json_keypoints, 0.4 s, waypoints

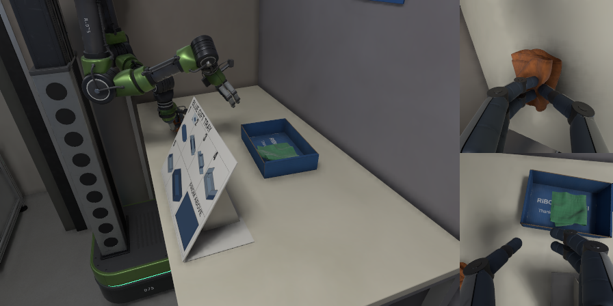R 462 -224 201, 50 0 -87, 16 -98 9, 42, tips 0 -30 145, 12 29 147, -12 29 146. L 282 -25 51, 36 56 -74, -40 -62 -67, 0, tips 0 11 144, 12 -5 147, -12 -5 147. Base. Camera 156 -1223 625, 24 81 -53, 95 -30 -4
{"right": {"points": [402.7, -224.7, 305.3, 457.5, -193.6, 198.5, 467.2, -254.8, 203.8], "thumb": [0.0, -30.5, 145.3], "index": [11.5, 28.7, 146.6], "middle": [-11.5, 29.0, 146.5]}, "left": {"points": [239.1, -93.1, 140.0, 278.4, -31.6, 44.3, 286.5, -19.1, 57.7], "thumb": [0.0, 11.3, 144.2], "index": [11.5, -5.2, 146.7], "middle": [-11.5, -5.3, 147.0]}, "base": [0.0, 0.0, 0.000]}

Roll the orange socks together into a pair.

{"right": {"points": [402.7, -224.6, 305.3, 457.4, -193.2, 198.5, 467.2, -255.1, 203.9], "thumb": [0.0, -30.7, 145.6], "index": [11.5, 28.8, 146.7], "middle": [-11.5, 29.8, 146.9]}, "left": {"points": [238.6, -96.5, 137.3, 267.9, -50.3, 25.0, 296.1, -7.1, 71.6], "thumb": [0.0, 39.2, 146.2], "index": [11.5, -33.0, 147.8], "middle": [-11.5, -39.8, 146.9]}, "base": [0.0, -0.1, 0.000]}
